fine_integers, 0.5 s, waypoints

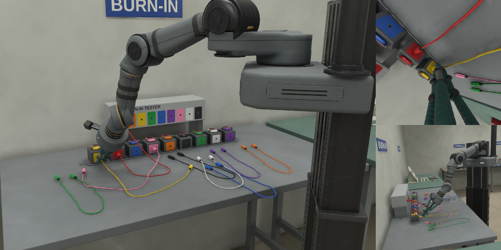R 686 -235 43, 51 -50 -70, -49 50 -71, 11. Base. Camera 113 973 526, 19 -95 -26, -98 -20 0
68612,-23507,4266,-10150,24474,-10261,1103,0,0,0

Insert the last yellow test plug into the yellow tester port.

63343,-19733,8805,-9233,25092,-10549,2795,0,3,1
